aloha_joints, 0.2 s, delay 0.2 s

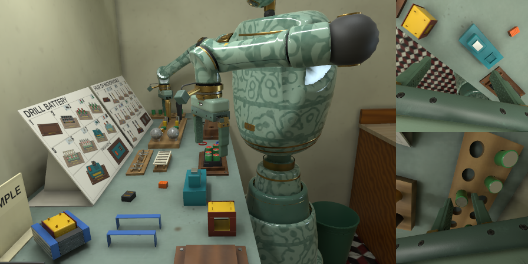R joints 79 104 -107 70 128 -68 -21, 194 -734 847, 0 0 -100, -1 -100 0, 35. L joints 102 50 -98 113 121 -101 95, 449 219 960, 0 0 -100, 0 -100 0, 110. Torso joints 311. Base. Camera 789 810 1198, -44 -85 -29, -88 47 -3
[1.773, 0.871, -1.716, 1.979, 2.113, -1.765, 1.651, 1.00, 1.371, 1.819, -1.872, 1.220, 2.238, -1.193, -0.368, 0.32, 0.311, 0.000, 0.000, 0.000]

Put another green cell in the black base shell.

[1.773, 0.872, -1.716, 1.979, 2.113, -1.765, 1.651, 1.00, 1.371, 1.823, -1.864, 1.224, 2.236, -1.202, -0.363, 0.00, 0.311, 0.000, 0.000, 0.000]
